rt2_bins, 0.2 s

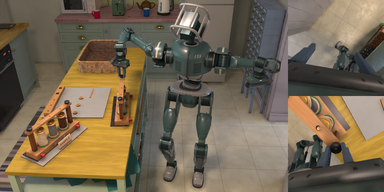R 208 -446 195, 0 0 -100, -16 -99 0, 29. L 288 441 219, 0 1 -100, 48 -87 -1, 110. Base. Camera 1982 285 1179, -81 -26 -52, -29 96 -3

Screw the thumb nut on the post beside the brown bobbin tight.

0 128 128 128 128 128 127 154 128 128 128 128 128 128 0 128 128 128
